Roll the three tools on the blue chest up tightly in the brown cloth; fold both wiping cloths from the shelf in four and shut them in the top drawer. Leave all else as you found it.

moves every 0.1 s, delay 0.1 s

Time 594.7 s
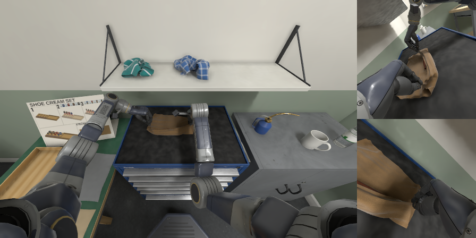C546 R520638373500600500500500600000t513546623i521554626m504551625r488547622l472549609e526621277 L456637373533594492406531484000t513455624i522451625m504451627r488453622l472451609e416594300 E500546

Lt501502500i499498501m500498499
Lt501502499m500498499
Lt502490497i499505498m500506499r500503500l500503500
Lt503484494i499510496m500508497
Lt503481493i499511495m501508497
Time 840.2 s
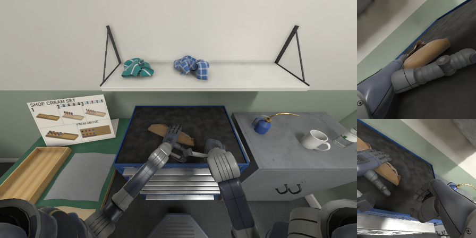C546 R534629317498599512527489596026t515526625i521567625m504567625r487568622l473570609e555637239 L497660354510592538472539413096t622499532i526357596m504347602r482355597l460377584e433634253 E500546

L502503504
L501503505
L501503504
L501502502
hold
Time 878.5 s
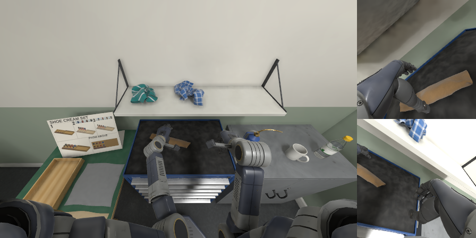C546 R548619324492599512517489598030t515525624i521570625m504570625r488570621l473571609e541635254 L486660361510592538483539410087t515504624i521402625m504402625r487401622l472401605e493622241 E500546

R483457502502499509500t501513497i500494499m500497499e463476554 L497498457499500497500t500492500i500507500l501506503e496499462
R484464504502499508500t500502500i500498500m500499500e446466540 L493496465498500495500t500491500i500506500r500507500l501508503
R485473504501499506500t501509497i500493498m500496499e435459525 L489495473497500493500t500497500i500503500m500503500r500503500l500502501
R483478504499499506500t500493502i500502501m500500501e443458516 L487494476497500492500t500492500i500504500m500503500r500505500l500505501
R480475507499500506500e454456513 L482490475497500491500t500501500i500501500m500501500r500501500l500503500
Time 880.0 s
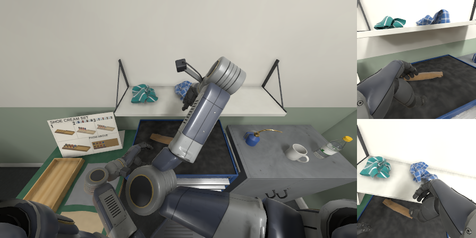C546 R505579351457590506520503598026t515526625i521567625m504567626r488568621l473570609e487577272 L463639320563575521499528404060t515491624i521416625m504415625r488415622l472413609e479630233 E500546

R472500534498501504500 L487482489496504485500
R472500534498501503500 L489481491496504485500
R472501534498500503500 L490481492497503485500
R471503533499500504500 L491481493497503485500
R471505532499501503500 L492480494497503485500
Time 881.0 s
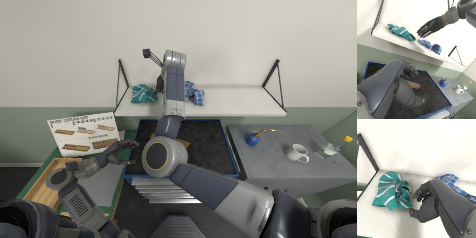C546 R474587383450587501520511597026t515526625i521567625m504567626r488568621l473570609e494572285 L454618313594534505499517401060t515491624i521416625m504415625r488415622l472413609e458636238 E500546

hold
L502500499500500500500
hold
R502500499
hold
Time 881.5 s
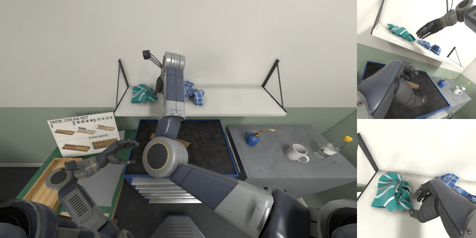C546 R474587383450586501520510597026t515526625i521567625m504567626r488568621l473570609e494573285 L454618314594534506500517401060t515491624i521416625m504415625r488415622l472413609e458636238 E500546

R502499499
hold
hold
hold
R499505499
R497510499
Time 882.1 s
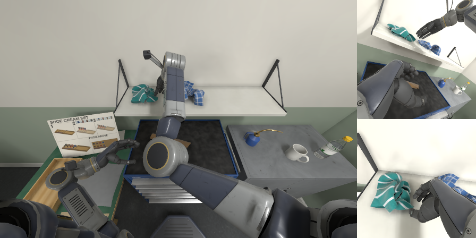C546 R474588384450587501520510597026t515526625i521567625m504567626r488568621l473570609e494573285 L454618314594534506500517401060t515491624i521416625m504415625r488415622l472413609e458636238 E500546

R495512499500500501500
R495511499
R496511499
R496511499
R495511499
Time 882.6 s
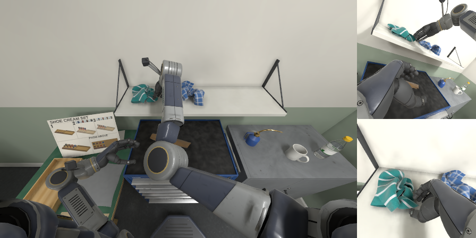C546 R471595384449586501520511597026t515526625i521567625m504567626r488568621l473570609e494577284 L454618314594534506500517401060t515491624i521416625m504415625r488415622l472413609e458636238 E500546

R495510499
R497505498
hold
hold
hold
hold
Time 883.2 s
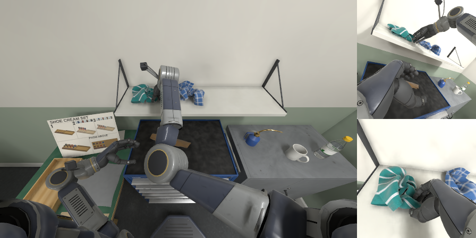C546 R469598384449586501520511597026t515526625i521567625m504567626r488568621l473570609e494578283 L454618314594534506500517401060t515491624i521416625m504415625r488415622l472413609e458636238 E500546

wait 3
Rt500506500i500495500m500494500r500495500l500495500
hold
Rt500506500i500495500m500494500r500495500l500495500
Rt500506500i500495500m500494500r500495500l500495500
Rt500505500i500495500m500494500r500495500l500495500
Rt499505500i500495500m500494500r500495500l500495500
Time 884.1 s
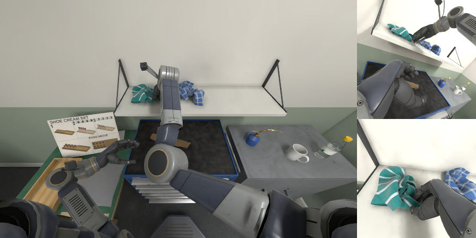C546 R469597384449586501520511597011t516534625i521560626m504559626r488561622l472563609e494578283 L454618314594534506500517401060t515491624i521416625m504415625r488415622l472413609e458636238 E500546

Rt499506500i500494500m500494500r500495500l500495500
Rt500506500i500494500m500494500r500495500l500495500
Rt500506500i500494500m500494500r500495500l500495500
Rt500507499i500494499m500494499r500495500l500495500
Rt500507499i500493498r500495500l500495500
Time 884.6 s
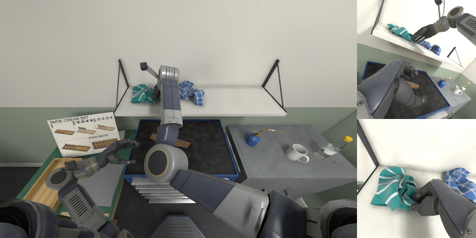C546 R469597384449586501520511597000t515540626i521554626m504551626r488553622l472555609e494578283 L454618314594534506500517401060t515491624i521416625m504415625r488415622l472413609e458636238 E500546

Rt501508497r500494500l500494500
Rt502516494i499490496m501495497r500496500
Rt503524490i498486495m501493496
Rt503526489i498486494m501493496
hold
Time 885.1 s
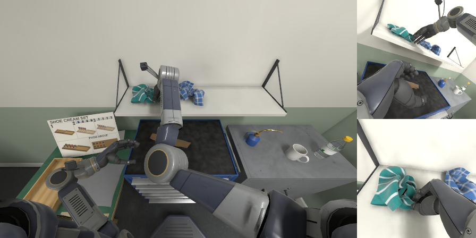C546 R469597384449586501520511597000t515541625i522552626m504549626r488547622l472549609e494578283 L454618314594534506500517401060t515491624i521416625m504415625r488415622l472413609e458636238 E500546

hold
hold
Re502503501
Re508512506
R502498499e515520510
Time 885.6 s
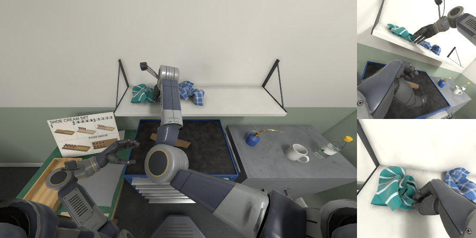C546 R469597384449586502520510597000t515542625i523552626m505549626r488547622l472549609e496581284 L454618314594534506500517401060t515491624i521416625m504415625r488415622l472413609e458636238 E500546

R502499499e517520511
Re518518512
Re518515512
Re519514512
Re521513512
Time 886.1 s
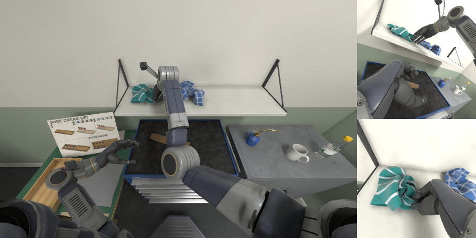C546 R469597384449586501521510597000t515542625i523552626m505549626r488547622l472549609e505590291 L454618314594534506500517401060t515491624i521416625m504415625r488415622l472413609e458636238 E500546

Re521510513
Re521508513
Re522507513
Re522504513
Re522503512
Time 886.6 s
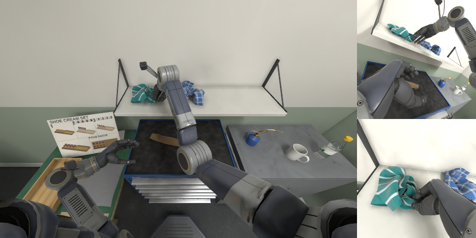C546 R469597384449586502521510597000t515542625i523552626m505549626r488547622l472549609e517595298 L454618314594534506500517401060t515491624i521416625m504415625r488415622l472413609e458636238 E500546

Re523501512
Re523499513
Re523498512
Re522496511
Re521493511
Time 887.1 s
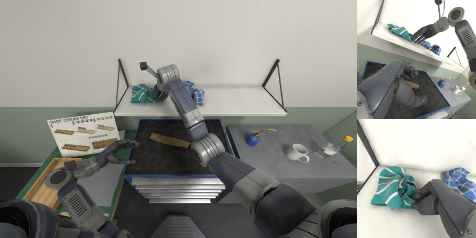C546 R469597384449586502521510597000t515542625i523552626m505549626r488547622l472549609e529594304 L454618314594534506500517401060t515491624i521416625m504415625r488415622l472413609e458636238 E500546

Re523492511
R502497498e521490511
R503487497e513487509
R505476495
R506471494
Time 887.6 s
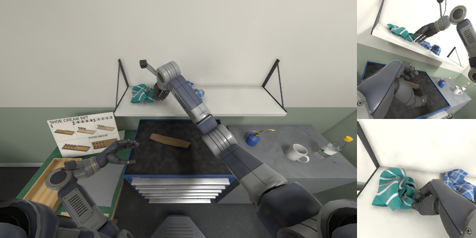C546 R470592383449586501521510597000t515542625i523552626m505549626r488547622l472549609e538589309 L454618313594534506500517401060t515491624i521416625m504415625r488415622l472413609e458636238 E500546

R505471493501500501500
R505471493504499502500
R506472492506498503500
R506472492507497504500
R506473492508497504500
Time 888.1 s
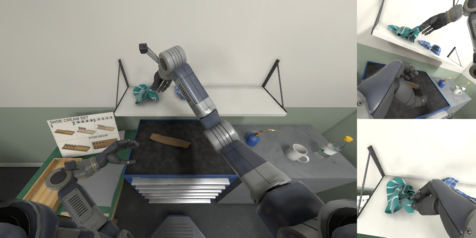C546 R472576380445583507518503598000t515542625i523552626m505549626r488547622l472549609e539586311 L454618314594534506500517401060t515491624i521416625m504415625r488415622l472413609e458636238 E500546

R505472491508497504500
R505472490507497504500
R506473489507497505500
R506474488508497505500
R507475486509497505500e509503501
